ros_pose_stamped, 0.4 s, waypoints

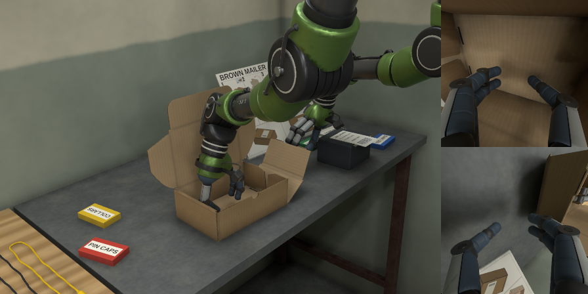R 467 -281 69, 26 58 -78, 6 79 61, 45, tips 0 -32 146, 12 30 146, -12 31 146. L 513 1 29, 1 -32 -95, 22 92 -31, 44, tips 0 31 145, 12 -30 147, -12 -30 147. Base. Camera -101 785 575, 57 -73 -38, -80 -60 -5
right_pose: {position: {x: 0.4669, y: -0.2808, z: 0.0691}, orientation: {x: 0.068, y: 0.940, z: 0.315, w: 0.114}}
right_gripper: {position: 0.0448}
right_thumb: {thumb_x: 0.0000, thumb_y: -0.0315, thumb_z: 0.1458}
right_index: {index_x: 0.0115, index_y: 0.0302, index_z: 0.1464}
right_middle: {middle_x: -0.0115, middle_y: 0.0305, middle_z: 0.1464}
left_pose: {position: {x: 0.5127, y: 0.0014, z: 0.0294}, orientation: {x: 0.107, y: 0.981, z: -0.162, w: 0.025}}
left_gripper: {position: 0.0442}
left_thumb: {thumb_x: 0.0000, thumb_y: 0.0311, thumb_z: 0.1453}
left_index: {index_x: 0.0115, index_y: -0.0302, index_z: 0.1466}
left_middle: {middle_x: -0.0115, middle_y: -0.0302, middle_z: 0.1467}
base: {forward: 0.0000, left: 0.0000, turn_left: 0.000}

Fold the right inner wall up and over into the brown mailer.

right_pose: {position: {x: 0.4721, y: -0.2558, z: 0.0565}, orientation: {x: 0.065, y: 0.939, z: 0.313, w: 0.125}}
right_gripper: {position: 0.0445}
right_thumb: {thumb_x: 0.0000, thumb_y: -0.0311, thumb_z: 0.1456}
right_index: {index_x: 0.0115, index_y: 0.0305, index_z: 0.1464}
right_middle: {middle_x: -0.0115, middle_y: 0.0302, middle_z: 0.1463}
left_pose: {position: {x: 0.5114, y: 0.0020, z: 0.0235}, orientation: {x: 0.108, y: 0.980, z: -0.168, w: 0.024}}
left_gripper: {position: 0.0548}
left_thumb: {thumb_x: 0.0000, thumb_y: 0.0415, thumb_z: 0.1473}
left_index: {index_x: 0.0115, index_y: -0.0298, index_z: 0.1466}
left_middle: {middle_x: -0.0115, middle_y: -0.0299, middle_z: 0.1466}
base: {forward: 0.0000, left: 0.0001, turn_left: 0.000}
